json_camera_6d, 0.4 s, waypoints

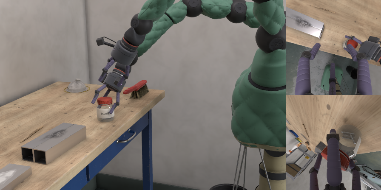R -172 51 1669, -46 87 -19, 59 46 66, 82. L -127 -62 1499, -51 74 43, -32 -63 71, 78. Camera 580, -2 -96 -28
{"right": {"position": [-0.172, 0.051, 1.669], "rotation": [-0.661, -0.197, 0.724, 0.590, 0.460, 0.664], "gripper": 0.082}, "left": {"position": [-0.127, -0.062, 1.499], "rotation": [-0.801, -0.218, -0.558, -0.321, -0.631, 0.706], "gripper": 0.078}}

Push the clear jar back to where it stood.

{"right": {"position": [-0.171, -0.002, 1.711], "rotation": [-0.661, -0.200, 0.724, 0.588, 0.461, 0.664], "gripper": 0.043}, "left": {"position": [-0.127, -0.063, 1.499], "rotation": [-0.800, -0.218, -0.559, -0.321, -0.630, 0.707], "gripper": 0.078}}
